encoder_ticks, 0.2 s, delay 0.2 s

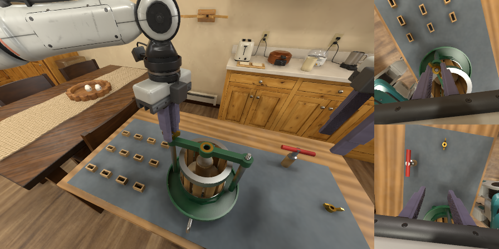R joints 125 69 -97 110 -69 109 -28, 376 -342 295, 0 0 -100, -95 31 0, 56. L joints 112 22 -90 97 111 -95 -47, 414 55 261, 0 0 -100, 84 -55 0, 21. Torso joints 369. Base. Head 2 41. Camera 154 3 526, 75 2 -66, 3 -100 0
3470,2829,943,3294,1263,3292,1725,56,3323,2301,1021,3154,3315,963,1512,21,369,0,0,2048,2068,2518

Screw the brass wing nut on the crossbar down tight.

3398,2966,913,3370,1167,3238,1645,42,3366,2319,1057,3122,3356,899,1484,43,370,0,0,2048,2067,2518
